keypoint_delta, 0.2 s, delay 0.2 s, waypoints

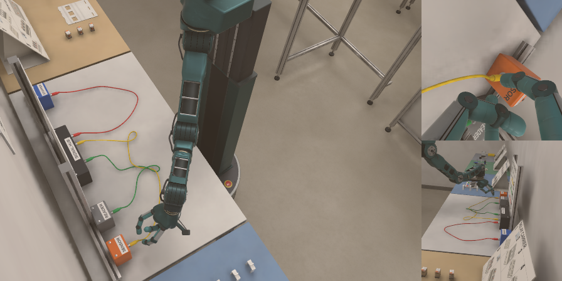R -100 1329 451, -60 70 -39, -59 -72 -37, 33, tips 0 30 106, 19 11 153, -19 11 153. Base. Camera 2256, 8 84 54, 100 -10 0

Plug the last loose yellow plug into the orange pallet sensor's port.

R580484506496495499502501503t500500500i500500500m500500500 B500500499
